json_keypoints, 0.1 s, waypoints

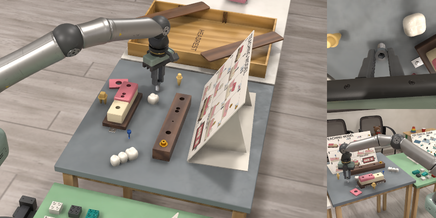R 511 -504 826, 0 0 -100, -86 51 0, 21. Base. Camera -1073 -918 1979, 76 19 -62, 26 -97 3
{"arm": {"points": [510.8, -503.6, 945.7, 529.1, -514.1, 825.7, 493.6, -493.0, 825.6]}, "base": [0.0, 0.0, 0.000]}

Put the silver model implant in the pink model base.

{"arm": {"points": [499.6, -497.1, 975.7, 507.7, -501.5, 855.6, 490.4, -491.4, 855.7]}}
